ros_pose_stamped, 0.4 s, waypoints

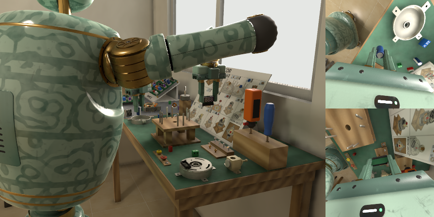R 491 -278 180, 0 0 -100, 76 -65 0, 43. L 521 58 95, 0 1 -100, 97 -25 0, 20. Base. Camera -443 -646 389, 83 50 -24, 51 -86 -1
right_pose: {position: {x: 0.4910, y: -0.2780, z: 0.1799}, orientation: {x: -0.909, y: -0.416, z: -0.002, w: 0.000}}
right_gripper: {position: 0.0426}
left_pose: {position: {x: 0.5208, y: 0.0577, z: 0.0945}, orientation: {x: -0.792, y: -0.611, z: -0.004, w: 0.003}}
left_gripper: {position: 0.0202}
base: {forward: 0.0000, left: 0.0000, turn_left: 0.000}

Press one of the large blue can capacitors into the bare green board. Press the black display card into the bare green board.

right_pose: {position: {x: 0.4915, y: -0.2777, z: 0.1798}, orientation: {x: -0.910, y: -0.414, z: -0.004, w: 0.002}}
right_gripper: {position: 0.0327}
left_pose: {position: {x: 0.5213, y: 0.0580, z: 0.0942}, orientation: {x: -0.789, y: -0.615, z: -0.003, w: 0.003}}
left_gripper: {position: 0.0006}
base: {forward: 0.0260, left: 0.0366, turn_left: -0.010}
